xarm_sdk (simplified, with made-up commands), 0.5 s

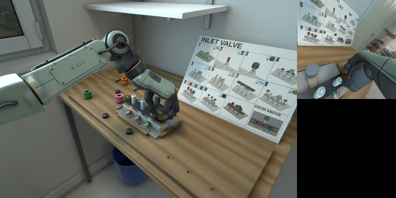R 316 -440 89, 0 -2 -100, -30 -96 2, 14, tips 18 39 148, 32 72 150, 8 72 149, -14 52 67. Base. Camera -176 -351 448, 85 -8 -52, -11 -99 -2
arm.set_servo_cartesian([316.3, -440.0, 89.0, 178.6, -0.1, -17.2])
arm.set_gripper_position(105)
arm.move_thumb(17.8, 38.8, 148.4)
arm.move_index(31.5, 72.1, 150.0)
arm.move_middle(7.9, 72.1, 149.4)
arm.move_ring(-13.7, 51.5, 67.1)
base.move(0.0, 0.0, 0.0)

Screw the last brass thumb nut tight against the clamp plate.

arm.set_servo_cartesian([315.4, -439.7, 88.9, 178.9, 0.0, 0.5])
arm.set_gripper_position(131)
arm.move_thumb(17.2, 36.7, 148.5)
arm.move_index(31.9, 74.2, 150.1)
arm.move_middle(7.8, 74.1, 149.6)
arm.move_ring(-13.7, 51.0, 67.2)
